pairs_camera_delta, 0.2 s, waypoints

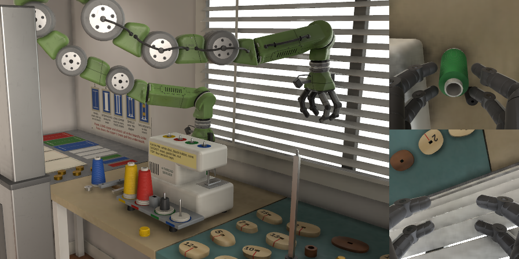R 386 -35 1422, 7 95 30, -41 -24 88, 54, tips 18 -35 135, 18 35 134, -18 35 134, -18 -35 135. L 28 136 1723, -1 98 22, 73 -14 66, 44, tips 18 30 147, 18 -30 147, -18 -30 147, -18 30 146. Base. Camera 606, 1 -98 -22

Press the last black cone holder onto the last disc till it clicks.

R: position x=+0 y=+0 z=+1 rotation rx=-0.2 ry=+0.3 rz=+0.2 grip=-1 thumb thumb_x=+0 thumb_y=+0 thumb_z=+0 index index_x=+0 index_y=+0 index_z=+1 middle middle_x=+0 middle_y=+1 middle_z=+0 ring ring_x=+0 ring_y=+0 ring_z=+0 | L: position x=+0 y=+4 z=+1 rotation rx=+0.0 ry=+0.0 rz=-0.1 grip=-1 thumb thumb_x=+1 thumb_y=+0 thumb_z=+0 index index_x=+0 index_y=+0 index_z=+0 middle middle_x=+0 middle_y=-1 middle_z=+0 ring ring_x=+0 ring_y=+0 ring_z=+0 | base forward=+0 left=+0 turn_left=+0.0
